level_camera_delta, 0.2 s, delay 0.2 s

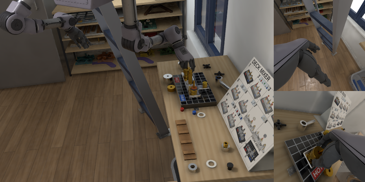R 212 775 1332, 1 100 1, 53 1 -85, 42, tips 15 17 125, 23 74 125, 5 74 125, -12 43 55, -28 40 51. L -363 649 1504, 48 84 -25, 9 -32 -94, 96, tips 15 12 123, 26 -105 124, 5 -106 125, -16 -106 122, -40 -102 103. Base. Camera 867, -5 56 83, 100 10 0

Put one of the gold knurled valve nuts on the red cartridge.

R502499499500493500513t500494500i501506500m500507500r500498506l500498506 L500500500500500500500 B500500500
